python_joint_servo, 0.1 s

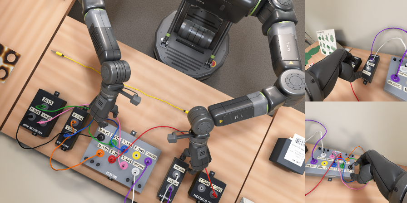R joints 122 30 -99 78 -108 65 -104, 697 -134 214, 19 22 -96, 95 -30 12, 16, tips 15 25 124, 15 68 125, 6 44 74, -10 40 66, -21 39 60. L joints 122 25 -107 76 61 -78 107, 714 185 186, 35 -10 -93, -65 -74 -16, 15, tips 15 -26 124, 15 -69 125, 6 -43 74, -10 -40 66, -21 -39 60. Torso joints 173. Base. Camera 663 9 1150, -10 -4 -99, -45 89 1
right.servo_j([2.127, 0.519, -1.726, 1.357, -1.890, 1.140, -1.823])
right.gripper.move(0.016)
right.move_thumb(0.015, 0.025, 0.124)
right.move_index(0.015, 0.068, 0.125)
right.move_middle(0.006, 0.044, 0.074)
right.move_ring(-0.010, 0.040, 0.066)
right.move_little(-0.021, 0.039, 0.060)
left.servo_j([2.130, 0.444, -1.863, 1.325, 1.071, -1.362, 1.870])
left.gripper.move(0.015)
left.move_thumb(0.015, -0.026, 0.124)
left.move_index(0.015, -0.069, 0.125)
left.move_middle(0.006, -0.043, 0.074)
left.move_ring(-0.010, -0.040, 0.066)
left.move_little(-0.021, -0.039, 0.060)
torso.move(0.173)
base.move(0.000, 0.000, 0.000)

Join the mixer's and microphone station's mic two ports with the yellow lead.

right.servo_j([2.207, 0.625, -1.765, 1.434, -1.857, 1.263, -2.041])
right.move_thumb(0.015, 0.026, 0.124)
right.move_index(0.015, 0.069, 0.125)
right.move_ring(-0.010, 0.040, 0.065)
right.move_little(-0.021, 0.039, 0.059)
left.servo_j([2.192, 0.419, -1.885, 1.401, 1.121, -1.473, 1.689])
left.move_middle(0.006, -0.044, 0.074)
left.move_ring(-0.010, -0.040, 0.065)
